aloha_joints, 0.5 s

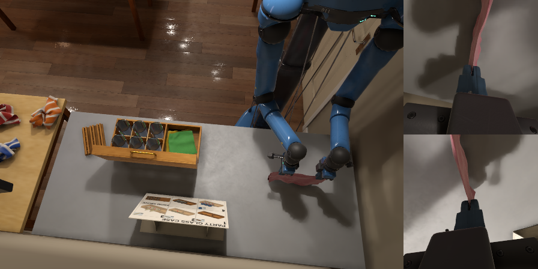R joints -23 8 99 -4 -101 -66, 481 -60 974, 13 -1 -99, 99 -4 13, 2. L joints -14 6 102 -2 -100 -79, 489 119 975, 14 0 -99, -99 5 -14, 2. Torso joints 825. Base. Camera 852 -423 2255, -39 -3 -92, -8 100 0
[-0.253, 0.111, 1.777, -0.035, -1.754, -1.378, 0.02, -0.401, 0.144, 1.731, -0.062, -1.755, -1.143, 0.02, 0.825, 0.000, 0.000, 0.000]

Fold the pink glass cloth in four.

[-0.258, 0.107, 1.780, -0.041, -1.749, -1.365, 0.00, -0.400, 0.142, 1.734, -0.062, -1.756, -1.144, 0.00, 0.825, -0.032, -0.048, -0.002]
